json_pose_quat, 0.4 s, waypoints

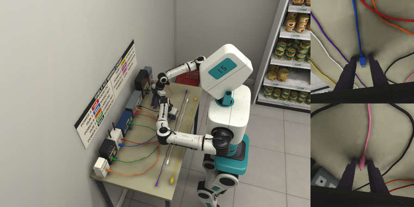R 589 -228 16, 23 27 -93, -76 65 0, 29. L 419 -150 16, -9 -35 -93, 97 -23 -1, 32. Base. Camera 82 1013 1431, 26 -64 -72, -95 -31 -6
{"right": {"position": [0.589, -0.228, 0.016], "rotation": [0.164, -0.412, 0.893, 0.076], "gripper": 0.029}, "left": {"position": [0.419, -0.150, 0.016], "rotation": [0.111, 0.772, 0.609, -0.145], "gripper": 0.032}, "base": [0.000, 0.000, 0.000]}

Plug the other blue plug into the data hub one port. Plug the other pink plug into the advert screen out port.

{"right": {"position": [0.589, -0.228, 0.015], "gripper": 0.000}, "left": {"rotation": [0.116, 0.769, 0.612, -0.145], "gripper": 0.000}}
